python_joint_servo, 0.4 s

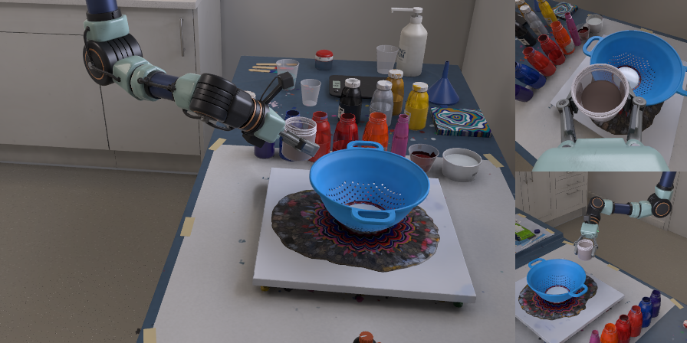R joints -3 0 98 52 -76 110, 405 200 217, 28 78 -56, 94 -34 0, 62. Torso joints 536. Base. Camera 1102 -606 795, -61 59 -52, 69 72 1
arm.servo_j([-0.056, -0.002, 1.709, 0.901, -1.330, 1.920])
arm.gripper.move(0.062)
torso.move(0.536)
base.move(0.000, 0.000, 0.000)

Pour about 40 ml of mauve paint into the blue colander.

arm.servo_j([-0.184, 0.278, 1.479, 0.576, -1.402, 2.110])
arm.gripper.move(0.052)
